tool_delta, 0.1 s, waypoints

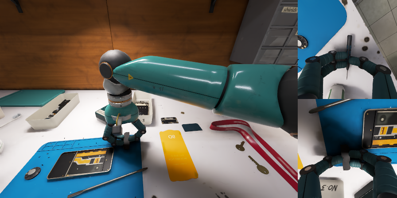R -75 289 246, -2 100 0, -99 -2 -13, 12, tips 0 -18 130, 12 11 131, -12 11 131. L -376 291 95, 1 100 2, -64 2 -77, 2, tips 0 12 130, 12 -8 131, -12 -8 131. Base. Head -1 29. Camera 1047, 0 48 88, 100 0 0

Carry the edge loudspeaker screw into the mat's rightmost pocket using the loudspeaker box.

R482515481500499500488t500505497i500496498m500499499 L500500499500500500498t500496497i500506496m500505497 B500500500 E500497
